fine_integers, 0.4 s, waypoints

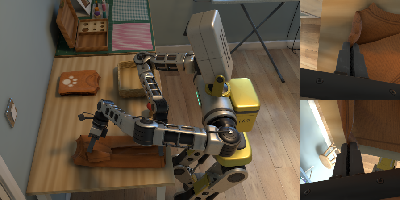R 269 82 60, 1 62 -78, -3 -78 -62, 2. L 586 54 80, 40 47 -79, -8 -84 -54, 3. Base. Camera 381 918 1271, -5 -69 -72, -100 7 0
26940,8226,6000,-24704,374,52,240,58556,5412,7967,-25391,2529,-4973,349,0,0,0

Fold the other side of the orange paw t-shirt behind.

26925,6993,4778,-23562,242,88,0,58312,3685,6408,-24313,2723,-5396,514,-4,2,0
